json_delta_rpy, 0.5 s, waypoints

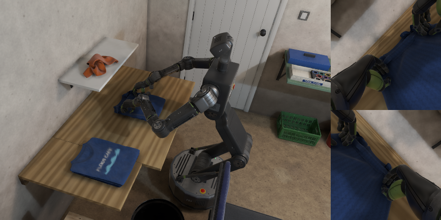R 603 -12 27, 13 4 -99, 94 32 13, 6, tips 17 40 119, 21 59 123, 4 63 123, -13 66 122, -28 68 109. L 579 183 28, 14 -2 -99, -98 13 -14, 14, tips 16 -35 121, 21 -62 124, 4 -66 124, -13 -66 121, -28 -68 109. Base. Camera -156 1484 1327, 25 -72 -65, -92 -39 7

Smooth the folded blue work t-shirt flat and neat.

{"right": {"position": {"x": 4.5, "y": 2.4, "z": 0.5}, "rotation": {"roll": -0.5, "pitch": 1.0, "yaw": 0.1}, "grip": 0.18, "thumb": {"thumb_x": -1.1, "thumb_y": -11.6, "thumb_z": 3.7}, "index": {"index_x": 0.0, "index_y": 1.1, "index_z": 2.0}, "middle": {"middle_x": 0.0, "middle_y": -3.0, "middle_z": 1.0}, "ring": {"ring_x": 0.0, "ring_y": -9.5, "ring_z": -0.9}, "little": {"little_x": -0.1, "little_y": -9.2, "little_z": 0.0}}, "left": {"position": {"x": 5.8, "y": -0.6, "z": 0.5}, "rotation": {"roll": 0.3, "pitch": 1.1, "yaw": 0.0}, "grip": 0.20, "thumb": {"thumb_x": -0.6, "thumb_y": 7.7, "thumb_z": 2.8}, "index": {"index_x": 0.0, "index_y": -0.1, "index_z": 0.7}, "middle": {"middle_x": 0.0, "middle_y": 4.3, "middle_z": 0.9}, "ring": {"ring_x": 0.0, "ring_y": 7.3, "ring_z": 0.0}, "little": {"little_x": 0.0, "little_y": 7.0, "little_z": 0.0}}, "base": {"forward": -0.4, "left": 0.0, "turn_left": 0.0}}
